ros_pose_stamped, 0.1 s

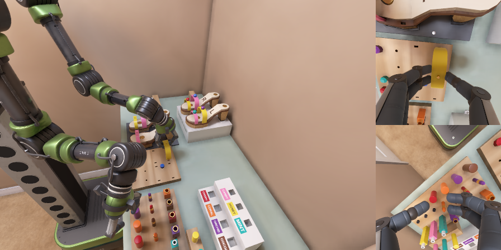R 303 -474 948, 0 1 -100, 58 81 0, 28, tips 0 -24 129, 12 22 130, -12 22 131. L 496 -143 902, 0 0 -100, 100 0 0, 21, tips 0 19 144, 12 -19 146, -12 -18 146. Base. Camera 389 -747 1539, 25 72 -64, 96 -29 5
right_pose: {position: {x: 0.3026, y: -0.4736, z: 0.9479}, orientation: {x: -0.307, y: -0.952, z: -0.002, w: 0.003}}
right_gripper: {position: 0.0284}
right_thumb: {thumb_x: 0.0000, thumb_y: -0.0236, thumb_z: 0.1293}
right_index: {index_x: 0.0115, index_y: 0.0219, index_z: 0.1303}
right_middle: {middle_x: -0.0115, middle_y: 0.0220, middle_z: 0.1306}
left_pose: {position: {x: 0.4963, y: -0.1434, z: 0.9021}, orientation: {x: 0.708, y: 0.707, z: 0.000, w: 0.003}}
left_gripper: {position: 0.0206}
left_thumb: {thumb_x: 0.0000, thumb_y: 0.0191, thumb_z: 0.1441}
left_index: {index_x: 0.0115, index_y: -0.0186, index_z: 0.1461}
left_middle: {middle_x: -0.0115, middle_y: -0.0185, middle_z: 0.1464}
base: {forward: 0.0000, left: 0.0000, turn_left: 0.000}

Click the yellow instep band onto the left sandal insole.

right_thumb: {thumb_x: 0.0000, thumb_y: -0.0237, thumb_z: 0.1288}
right_index: {index_x: 0.0115, index_y: 0.0223, index_z: 0.1303}
right_middle: {middle_x: -0.0115, middle_y: 0.0219, middle_z: 0.1307}
left_pose: {position: {x: 0.4803, y: -0.1334, z: 0.9309}, orientation: {x: 0.707, y: 0.707, z: 0.000, w: 0.003}}
left_gripper: {position: 0.0058}
left_thumb: {thumb_x: 0.0000, thumb_y: 0.0041, thumb_z: 0.1384}
left_index: {index_x: 0.0115, index_y: -0.0073, index_z: 0.1418}
left_middle: {middle_x: -0.0115, middle_y: -0.0060, middle_z: 0.1417}
base: {forward: 0.0002, left: -0.0001, turn_left: 0.000}
